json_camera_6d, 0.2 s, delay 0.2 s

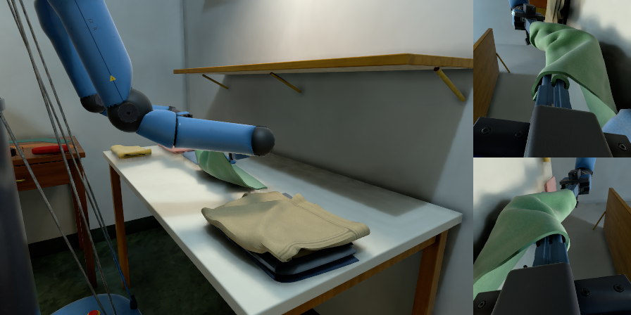R -41 -45 977, -46 -1 89, -16 -98 -10, 3. L -152 -93 1164, 60 40 -69, -8 89 45, 3. Base. Camera 350, 0 -97 -25
{"right": {"position": [-0.041, -0.045, 0.977], "rotation": [-0.876, 0.182, -0.447, -0.155, -0.983, -0.095], "gripper": 0.003}, "left": {"position": [-0.152, -0.093, 1.164], "rotation": [-0.797, 0.213, -0.565, -0.077, 0.892, 0.446], "gripper": 0.003}, "base": [0.000, 0.000, 0.000]}

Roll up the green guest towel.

{"right": {"position": [-0.051, -0.033, 0.975], "rotation": [-0.874, 0.178, -0.452, -0.180, -0.983, -0.040], "gripper": 0.001}, "left": {"position": [-0.162, -0.081, 1.162], "rotation": [-0.806, 0.204, -0.556, -0.120, 0.863, 0.490], "gripper": 0.001}, "base": [0.000, 0.000, 0.000]}
